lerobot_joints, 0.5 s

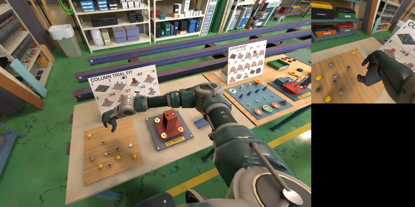R joints 70 30 -94 97 61 -37 46, 511 96 983, -21 29 -93, 81 59 0, 20, tips 15 23 124, 15 71 125, 6 44 74, -10 40 66, -21 39 59. Torso joints 839. Base. Head -20 49. Camera 127 -29 1557, 61 -22 -76, -34 -94 0
{"j1.pos": 70.0, "j2.pos": 29.8, "j3.pos": -94.3, "j4.pos": 96.7, "j5.pos": 61.4, "j6.pos": -37.3, "j7.pos": 46.0, "grip.pos": 21, "thumb_x.pos": 14.7, "thumb_y.pos": 22.9, "thumb_z.pos": 123.9, "index_x.pos": 15.4, "index_y.pos": 71.5, "index_z.pos": 125.2, "middle_x.pos": 6.5, "middle_y.pos": 43.7, "middle_z.pos": 74.5, "ring_x.pos": -9.7, "ring_y.pos": 40.0, "ring_z.pos": 66.0, "little_x.pos": -21.4, "little_y.pos": 38.9, "little_z.pos": 59.3, "t1.pos": 838.9, "forward.pos": 0.0, "left.pos": 0.0, "turn_left.pos": 0.0, "pan.pos": -20.0, "tilt.pos": 49.2}

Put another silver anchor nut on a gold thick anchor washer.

{"j1.pos": 61.5, "j2.pos": 18.4, "j3.pos": -94.6, "j4.pos": 88.4, "j5.pos": 42.6, "j6.pos": -38.5, "j7.pos": 61.5, "grip.pos": 21, "thumb_x.pos": 14.7, "thumb_y.pos": 22.7, "thumb_z.pos": 123.9, "index_x.pos": 15.2, "index_y.pos": 70.9, "index_z.pos": 125.1, "middle_x.pos": 6.5, "middle_y.pos": 43.7, "middle_z.pos": 74.6, "ring_x.pos": -10.0, "ring_y.pos": 40.1, "ring_z.pos": 65.6, "little_x.pos": -21.1, "little_y.pos": 38.8, "little_z.pos": 59.3, "t1.pos": 838.3, "forward.pos": 0.0, "left.pos": 0.1, "turn_left.pos": 0.0, "pan.pos": -20.0, "tilt.pos": 49.2}
